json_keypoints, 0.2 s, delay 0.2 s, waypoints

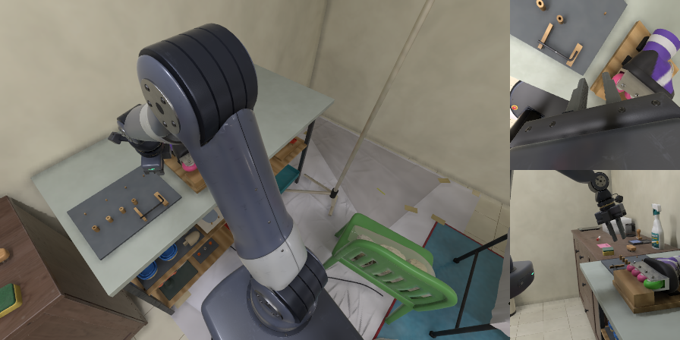R 533 127 169, 29 -2 -96, 88 -38 28, 28. Base. Camera -6 143 720, 52 -36 -78, -55 -83 1
{"arm": {"points": [498.1, 129.2, 283.3, 512.2, 136.5, 162.0, 554.1, 118.2, 175.1]}, "base": [0.0, 0.0, 0.000]}

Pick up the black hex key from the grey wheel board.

{"arm": {"points": [452.4, 177.8, 304.3, 483.0, 184.8, 186.0, 525.8, 185.9, 206.8]}, "base": [0.1, -0.1, 0.000]}
